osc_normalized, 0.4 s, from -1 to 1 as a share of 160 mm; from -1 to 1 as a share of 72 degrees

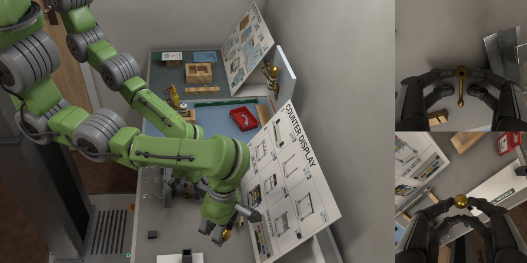R 493 -421 189, 0 0 -100, -57 -82 0, 21, tips 18 -18 146, 18 19 146, -18 6 142, -18 -6 142. L 425 -174 0, -1 -2 -100, -93 36 0, 21, tips 18 19 131, 18 -18 131, -18 -19 130, -18 18 131. Base. Camera 423 -817 887, 3 72 -69, 100 -5 0

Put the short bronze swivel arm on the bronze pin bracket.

[0.000, 0.000, 0.000, 0.000, 0.000, 0.000, 0.90, 0.000, 0.000, 0.000, 0.000, 0.000, 0.000, 0.000, 0.000, 0.000, 0.000, 0.000, 0.000, 0.000, 0.000, 0.000, 0.000, 0.000, 0.000, 0.65, 0.000, 0.015, 0.002, 0.000, -0.009, 0.002, 0.000, 0.036, 0.006, 0.000, -0.036, 0.000, 0.000, 0.000, 0.000]
